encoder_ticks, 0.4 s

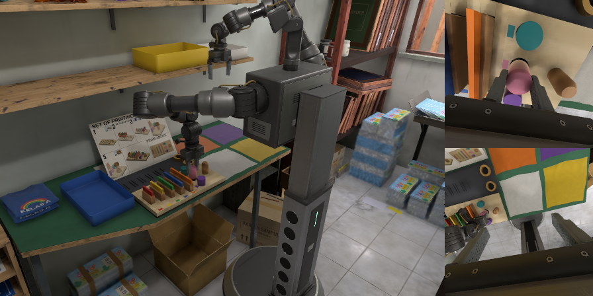R joints 153 -8 -135 96 -25 57 -157, 457 6 490, 0 0 -100, 0 -100 0, 110. L joints 84 39 -117 126 -67 -21 -5, 367 262 84, 0 0 -100, 2 -100 0, 39. Torso joints 821. Base. Camera -699 1100 895, 64 -62 -46, -69 -72 2
3791,1956,516,3136,1760,2698,258,110,3005,2494,716,3486,1288,1804,1991,39,821,0,0,2048

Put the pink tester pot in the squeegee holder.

3791,1956,516,3136,1760,2698,258,110,2994,2496,719,3482,1289,1797,1984,33,821,0,0,2048
